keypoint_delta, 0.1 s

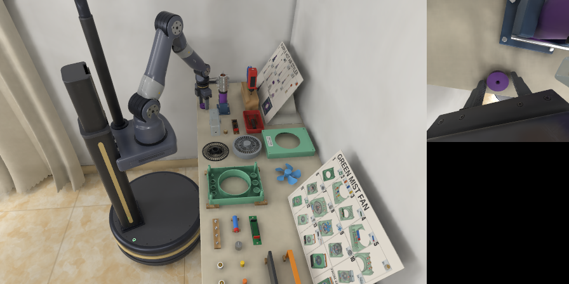R -83 990 1376, -1 100 0, 51 0 -86, 57. Base. Camera 1764, -2 68 73, 100 3 0

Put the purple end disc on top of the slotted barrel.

R500499499500501502500501502 B500500500
